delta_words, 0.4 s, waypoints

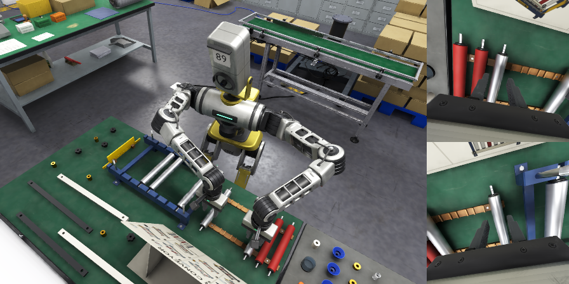R 34 925 535, 0 100 1, -84 -1 55, 39. L 197 924 426, 0 100 0, -83 0 56, 39. Base. Camera 997, 3 71 70, 100 -5 0

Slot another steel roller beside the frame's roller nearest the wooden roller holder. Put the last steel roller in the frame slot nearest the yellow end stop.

R right 4 down 52 away 7 tipnear 1 L right 4 down 51 away 9 ccw 1 B500500500
